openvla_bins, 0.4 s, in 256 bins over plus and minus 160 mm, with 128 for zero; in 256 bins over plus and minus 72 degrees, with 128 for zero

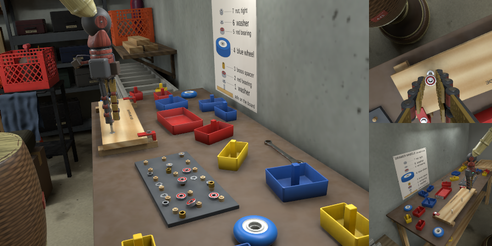R -228 -22 1052, 7 95 31, 11 -31 94, 20. Base. Camera 387, -7 -95 -31

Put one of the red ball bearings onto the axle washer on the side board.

128 127 128 128 128 128 68 128 128 128
